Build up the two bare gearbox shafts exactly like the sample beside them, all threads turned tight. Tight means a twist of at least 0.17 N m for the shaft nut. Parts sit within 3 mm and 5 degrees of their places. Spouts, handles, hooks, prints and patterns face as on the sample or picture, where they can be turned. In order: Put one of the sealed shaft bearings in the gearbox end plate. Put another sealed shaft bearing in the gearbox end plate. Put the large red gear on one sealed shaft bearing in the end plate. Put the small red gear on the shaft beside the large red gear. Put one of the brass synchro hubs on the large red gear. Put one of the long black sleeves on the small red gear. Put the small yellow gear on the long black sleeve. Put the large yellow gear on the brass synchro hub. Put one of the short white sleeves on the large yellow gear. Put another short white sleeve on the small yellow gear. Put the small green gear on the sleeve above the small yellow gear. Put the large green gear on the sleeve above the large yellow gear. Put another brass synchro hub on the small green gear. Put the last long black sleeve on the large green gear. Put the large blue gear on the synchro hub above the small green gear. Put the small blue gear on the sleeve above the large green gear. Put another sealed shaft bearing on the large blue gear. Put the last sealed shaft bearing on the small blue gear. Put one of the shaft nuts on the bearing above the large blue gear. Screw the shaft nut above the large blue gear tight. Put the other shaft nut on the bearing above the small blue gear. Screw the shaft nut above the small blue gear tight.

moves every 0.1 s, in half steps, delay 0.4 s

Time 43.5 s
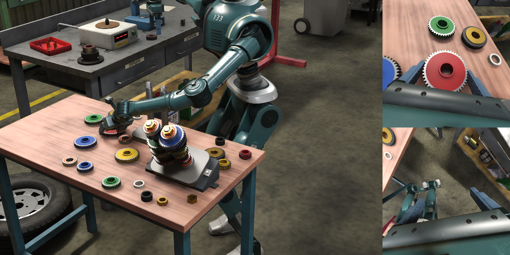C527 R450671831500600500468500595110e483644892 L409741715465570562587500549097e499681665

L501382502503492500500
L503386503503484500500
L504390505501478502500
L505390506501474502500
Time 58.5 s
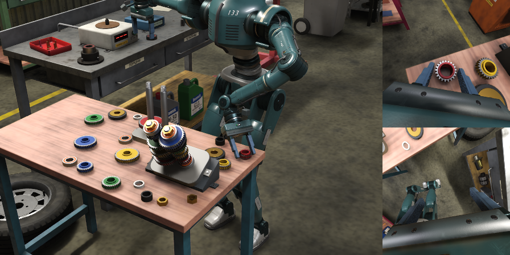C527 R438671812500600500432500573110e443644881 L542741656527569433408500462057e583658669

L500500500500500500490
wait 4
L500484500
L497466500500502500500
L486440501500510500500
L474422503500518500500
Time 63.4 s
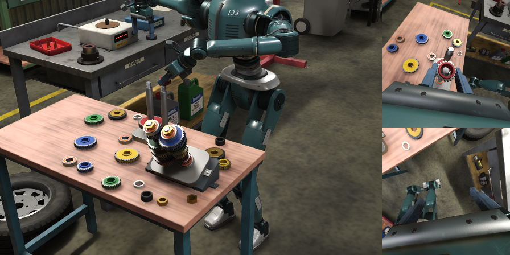C527 R438671812500600500432500573110e443644881 L466679694439569538553500585041e575638669

hold
L497504505
L495512509
L496522508
L498528501
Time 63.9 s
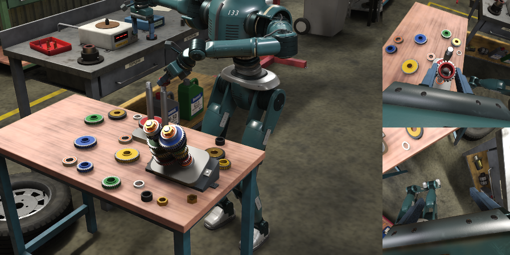C527 R437671812500600500432500573110e443644881 L465680694439569538553500585041e574638669

L500530500
L500532500
L500540500
L502548499
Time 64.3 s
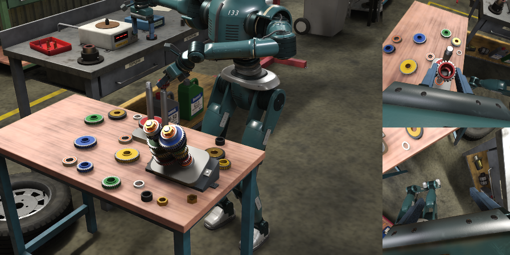C527 R437671812500600500432500573110e443644881 L464684695439569538553500585041e573640669

L503566500e494526499
L501580502e490530500
L501588502e488540502
L503588500e487546503
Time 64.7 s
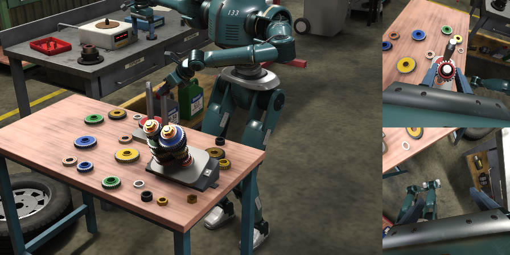C527 R437671812500600500432500573110e443644881 L464693695439569538553500585041e572644668

L503586500e488546504
L503584500e487544506
L503570500
L503554500
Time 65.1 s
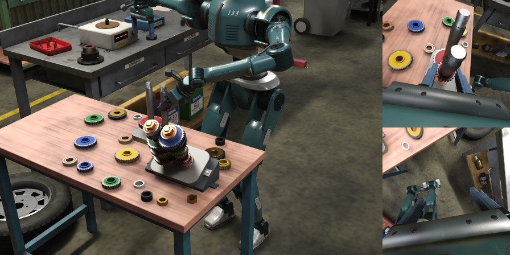C527 R437671812500600500432500573110e443644881 L464711695439569538553501585041e570652669

L503534500
L503520500
L503510500
hold
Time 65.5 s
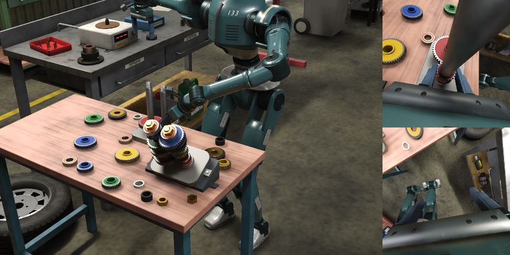C527 R437671812500600500432500573110e443644881 L464727695439569538553500585041e568661670

L503502500
hold
L503502500502500499510
L503502500502500499504
L503500500499500498509
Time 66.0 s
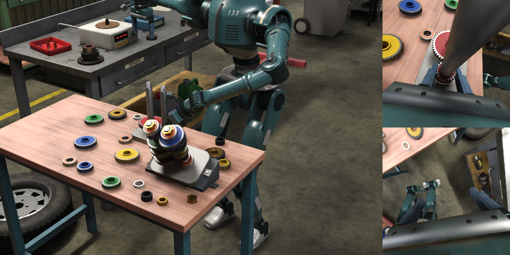C527 R438671812500600500432500573110e443644881 L464730695439569538553501585041e567662671

hold
L502496499
L511496494
L521492485
L541488472
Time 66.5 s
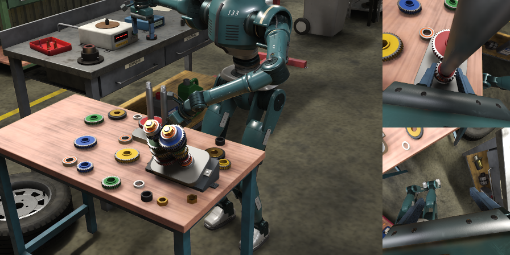C527 R438671812500600500432500573110e443644881 L464730695439570538553500585050e567662670

L561488458
L573490451500498500500
L578496444500496500500
L580502443500496500500
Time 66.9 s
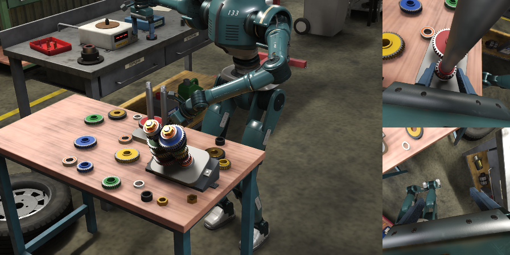C527 R437671812500600500432500573110e443644881 L467729693439570538553501585050e570661670

L579506441500496500540
L579506441500496500540
L579506441500496500540e556490512
L576506444502494499533
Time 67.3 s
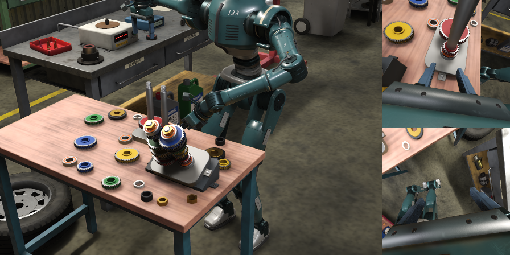C527 R438671812500600500432500573110e443644881 L482727683438570537552501586050e585661670

L570506446
L556506458500496500500
L540504470
L525502480
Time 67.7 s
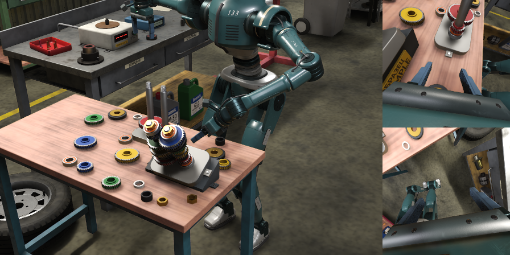C527 R438671812500600500432500573110e443644881 L501728669437569535549501587076e602659673

L516502487
L509502492
L506500495
hold
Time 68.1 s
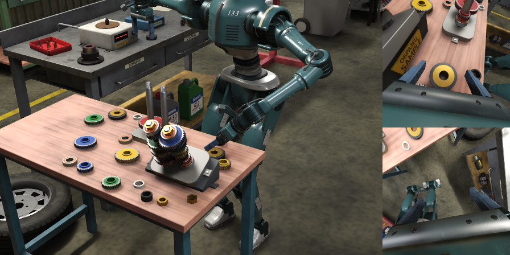C527 R438671812500600500432500573110e443644881 L512729660436569533546500589096e608659675

L500500500
hold
hold
L492512506
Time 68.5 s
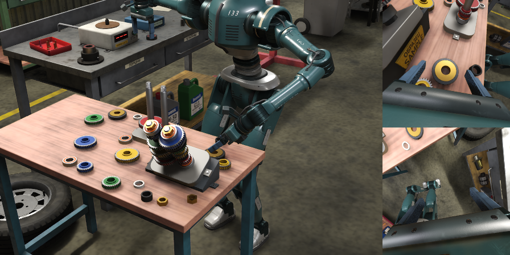C527 R438671812500600500432500573110e443644881 L514729659436569534547500588096e608659675

L486526511500498500500
L486542511
L489548512
L493542508
L497530503499500498500
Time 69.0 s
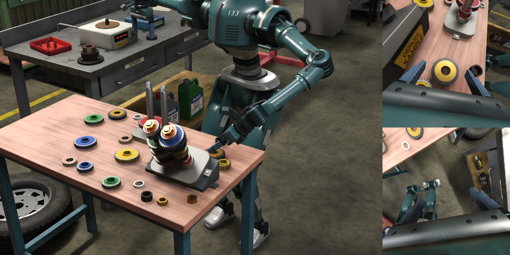C527 R438671812500600500432500573110e443644881 L513732660436569533546500589096e607660675

L500516500
hold
hold
L500500500500500500460
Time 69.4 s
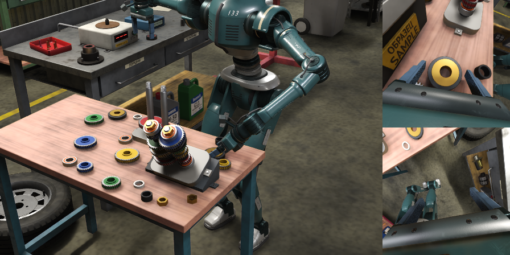C527 R438671812500600500432500573110e443644881 L511740662436569533546500589096e604663674

L500500500500500500460
L500500500500500500460
L500500500500500500460
L500500500500500500490
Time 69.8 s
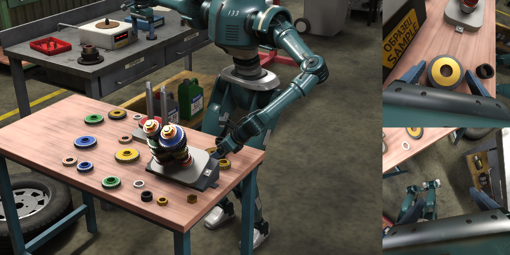C527 R438671812500600500432500573110e443644881 L511741662436570533546500589092e603664674

L500500500500500500490
L500500500500500500490
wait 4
L498486501
L498468501
L491434502500496503500
L489408506501492502500
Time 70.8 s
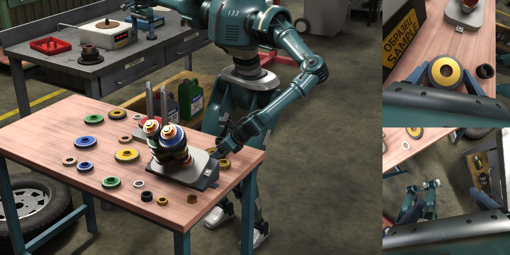C527 R438671812500600500432500573110e443644881 L511741662436570533546500589082e603664674

L482398509501486502500e527456504
L476398514501480502500e525458505
L471400521500476503500e523464507
L471400521501476502500
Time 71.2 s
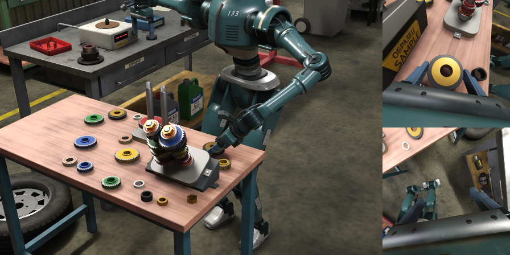C527 R437671812500600500432500573110e442644881 L510730663436570531543500590082e607659675

L471400521501476502500
L471402521501476502500
L471404521501474502500
L469402520501474502500
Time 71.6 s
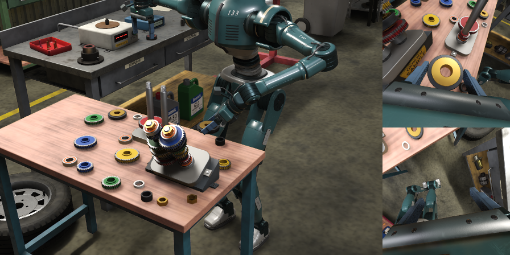C527 R437671812500600500432500573110e443644881 L504709666431570519528500596082e612651676

L466404522501474502500
L465412526501470502500
L461428529503466500500e459468484
L460446530503464500500e445466483
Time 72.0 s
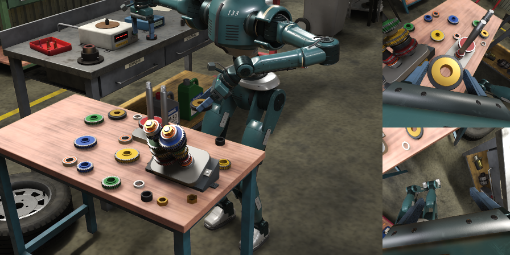C527 R437671812500600500432500573110e443644881 L498689670429570506509501600082e612646676

L460470530501464502500e438472483
L460488530501464502500
L459496528501464502500
L459498528500464500500
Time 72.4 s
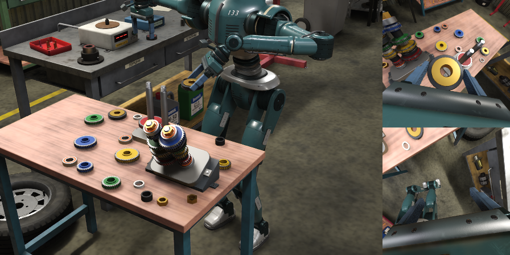C527 R438671812500600500432500573110e443644881 L490673676430570488484501599082e603640672

L460500530500464500500
L461500529501464502500
L461502529501464502500e398482511
L460502530500464500500e396480517
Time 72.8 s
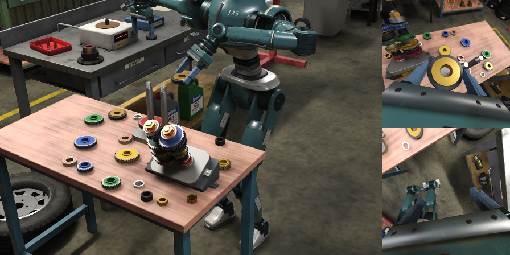C527 R437671812500600500432500573110e443644881 L481672682435570469458501591082e586636669

L459500528500462500500e395482526
L461500529500462500500e398488533
L461500529500464500500e405490538
L460500530500464500500e410492545
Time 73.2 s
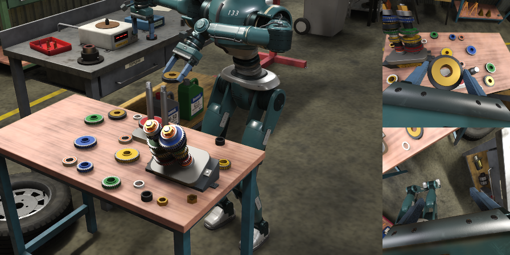C527 R437671812500600500432500573110e443644881 L472673688446570453435500576082e563632671

L460500530498464501500
L461500531498464501500
L463498530498466501500
L464500529500468500500e433494560
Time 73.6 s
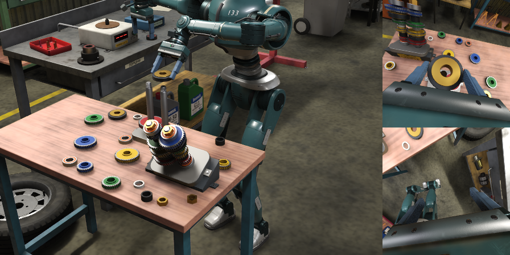C527 R437671812500600500432500573110e443644881 L463674694462570440416500554082e542630679

L470510524500474500500e447492553
L480518516498482501500e465498539
L492522509498490501500e481506521
L498516504
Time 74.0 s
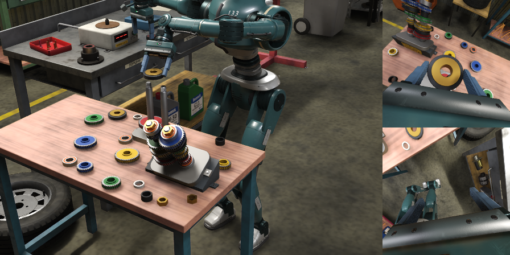C527 R437671812500600500432500573110e442645881 L456674700476570432406500533082e529631689

L501510502
L501504502
hold
hold
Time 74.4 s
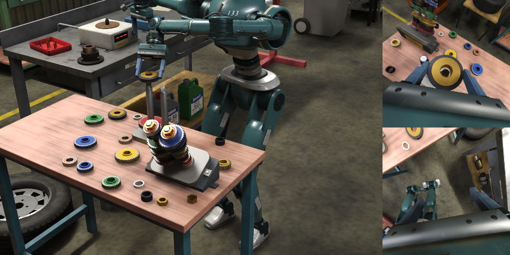C527 R437671812500600500432500573110e443644881 L452679703485569430402500521082e520631697

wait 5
L497502500
L495510497
L495520497
L499526498
L501530502
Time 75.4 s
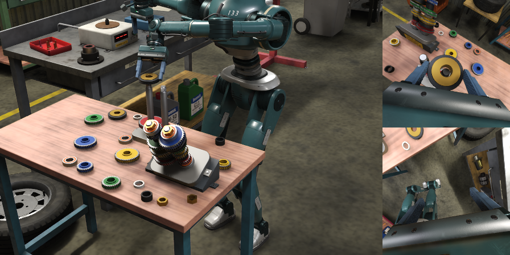C527 R437671812500600500432500573110e443644881 L452680703484570430402500522082e520632697

L503532503
L501542504
L501560502
L501572502
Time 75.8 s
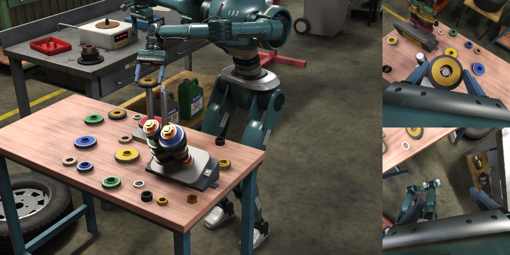C527 R437671812500600500432500573110e443644881 L451686702484569430402500522082e519635697

L501582502
L503586500
L503584503
L504570502
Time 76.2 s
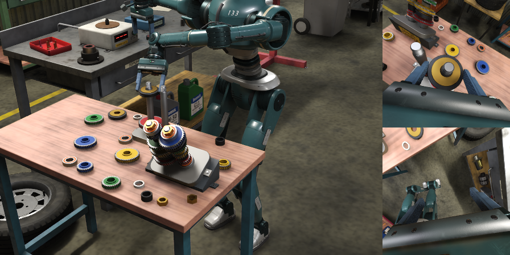C527 R437671812500600500432500573110e443644881 L451698702484569430402500522082e518642698

L503552503
L503532503
L503518503
L503508503
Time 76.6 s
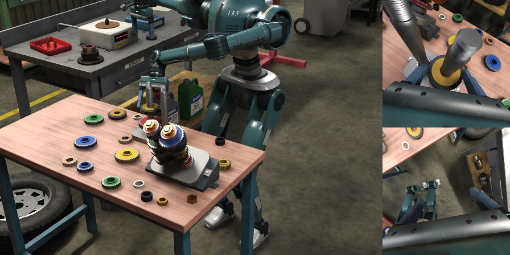C527 R437671812500600500432500573110e443644881 L451716702484569429402500522082e516653700

hold
hold
L503506500502500499510
L503500500502500499509
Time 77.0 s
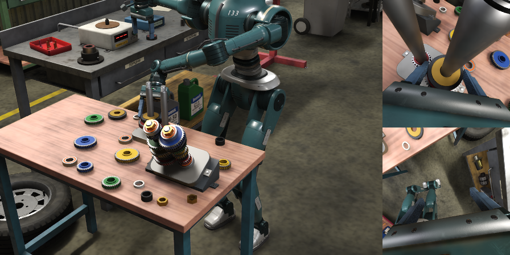C527 R438671812500600500432500573110e443644881 L450722702484569429402500522082e516656701

hold
L500496503
L504494515
L508490532
L517482559
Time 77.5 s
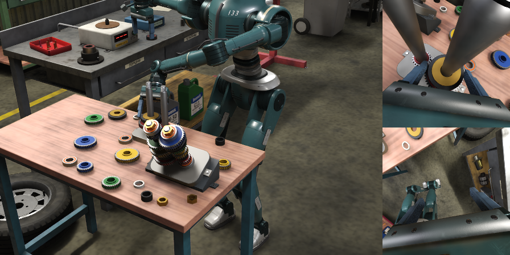C527 R438671812500600500432500573110e443644881 L451722702484569429402500522091e516656701

L528476575e485486520
L557472554500498500500e499478498
L583474517500496500500e520476468
L595480480502494499500e535460448
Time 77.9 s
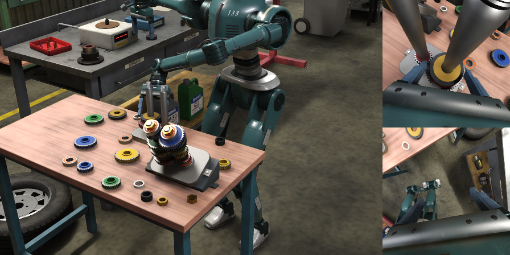C527 R438671812500600500432500573110e443644881 L452721707484569430402500521091e515655702

L598484456502494499461e549458440
L599486448e558466438
L598486446499496498500
L598488446499494498500
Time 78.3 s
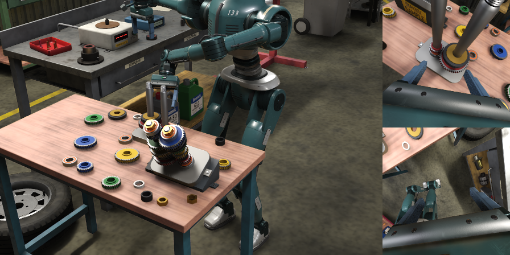C527 R437671812500600500432500573110e443644881 L463716717484569429402499521091e516651700

L598492446
L597506448502496499500
L595522449502494499500
L587544455e566512467
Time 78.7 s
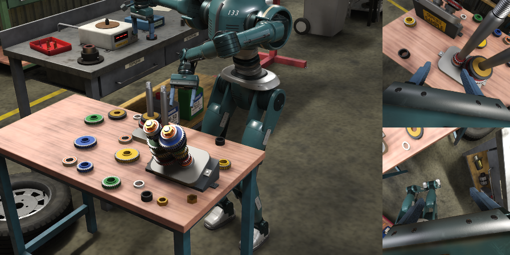C527 R438671812500600500432500573110e443644881 L486712705487569429402499518064e531643684

L575560462499496498500
L557560472
L541550480500498500500
L526536487
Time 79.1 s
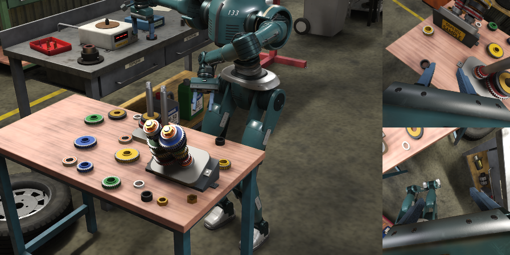C527 R438671812500600500432500573110e443644881 L507715694489570429401499515052e548643675

L515522493
L507512497500498500500
L503506497
L502502499
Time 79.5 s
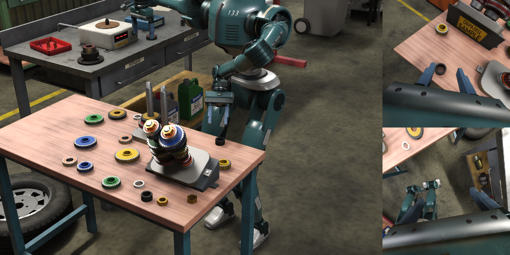C527 R438671812500600500432500573110e443644881 L518727688490569428401500513052e555649672

hold
hold
hold
L497512493e507508497
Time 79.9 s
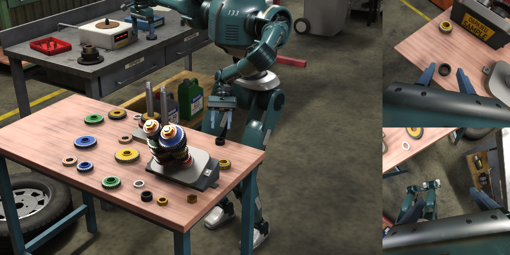C527 R438671812500600500432500573110e443644881 L520729688491569428401500512052e555650672

L495526484e516526497
L495540478e517530496
L496546480e516538500
L498542488e516538500
L500530497500502500500e510530502
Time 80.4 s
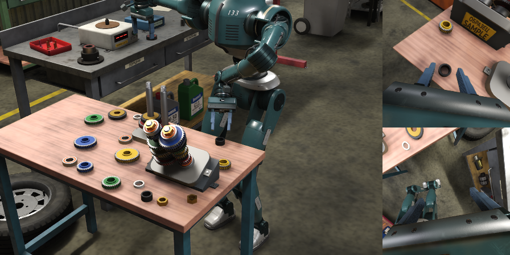C527 R438671812500600500432500573110e443644881 L519732686491569428401500512052e557653671

L500516500e504516502
hold
hold
L500498500500500500481
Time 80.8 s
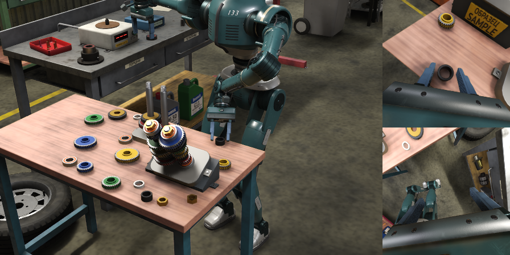C527 R438671812500600500432500573110e443644881 L519740683491569428401500513052e560660672

hold
hold
hold
L500500500500500500492
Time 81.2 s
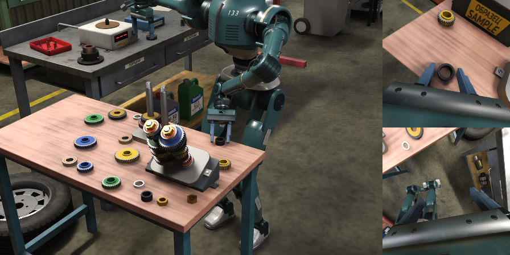C527 R438671812500600500432500573110e443644881 L519741683490569428401500513052e560661672

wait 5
L500502500
hold
L499502498
hold
hold
L498486501500500500504
L497468500
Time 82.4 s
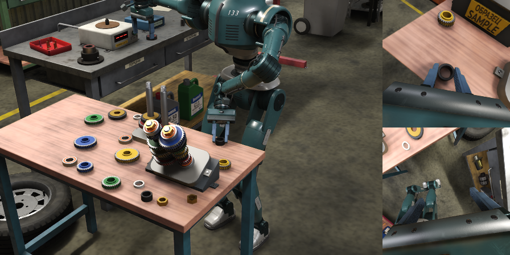C527 R438671812500600500432500573110e443644881 L518741683491569428401500513037e560661672

L485440497500506500500
L469418497500516500500e511440491
L452414498500526500500e508432494
L436418498500532500500e507432497
L428422497501536502500e513440500
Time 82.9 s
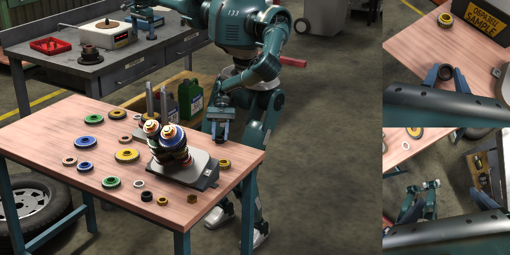C527 R437671812500600500432500573110e443644881 L518736683490569429401500514037e561657671

L428422497500538503500e517440502
L433422497498538501500e523442502
L437420502500538500500e528444503
L444420507501538502500e532450505
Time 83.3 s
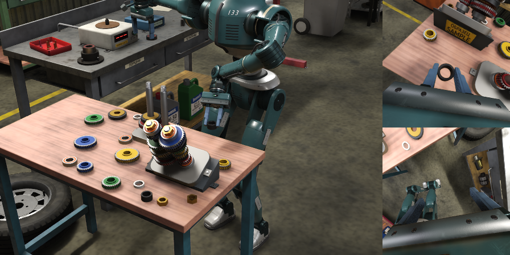C527 R438671812500600500432500573110e443644881 L507718682476570432406500533037e564642670

L452418511500540503500e541454506
L463418515498540501500e542458507
L472420520500538500500e545462508
L476422522500538500500e546466509
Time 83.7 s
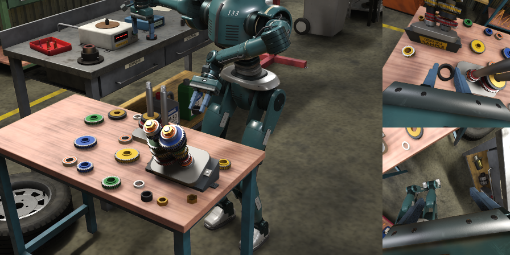C527 R437671812500600500432500573110e443644881 L492701682458570442419500558037e569630671

L478428523500540503500e544474510
L474446521500538503500
L468466518500538500500
L462492513500538500500
